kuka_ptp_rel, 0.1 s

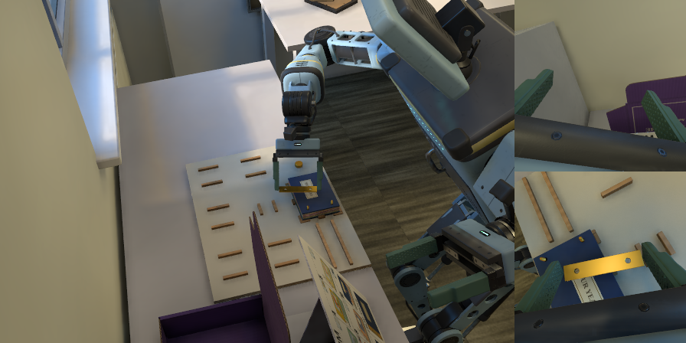R joints 86 63 -69 131 -101 55 -11, 420 -147 860, 19 59 -78, 96 -28 2, 98. L joints 49 64 42 136 -120 82 1, 430 464 1247, 99 7 -8, 3 -90 -44, 110. Torso joints 374. Base. Camera 693 872 1855, -12 -74 -66, -97 23 -8

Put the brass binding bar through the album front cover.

R: PTP_REL {A1 0.22, A2 -1.08, A3 -0.28, A4 0.13, A5 1.93, A6 1.27, A7 -3.08}
R: GRIP(90.8)
